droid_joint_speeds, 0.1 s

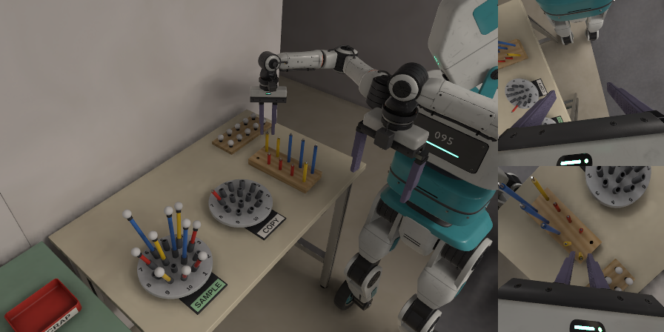R joints 102 124 -94 106 -84 93 -64, 207 -582 126, 14 16 -98, 72 -69 -1, 30. L joints 129 7 -92 83 -52 97 -102, 372 -29 356, 0 0 -100, 0 100 0, 128. Torso joints 389. Base. Camera 1049 285 988, -50 -57 -65, -75 66 0

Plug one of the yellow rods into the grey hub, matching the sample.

[0.06, 0.03, -0.40, -0.01, -0.13, -0.32, -0.07, 0.77, 0.00, 0.00, 0.00, 0.00, 0.00, 0.00, 0.00, 0.00, -0.001, 0.000, 0.000, 0.00]
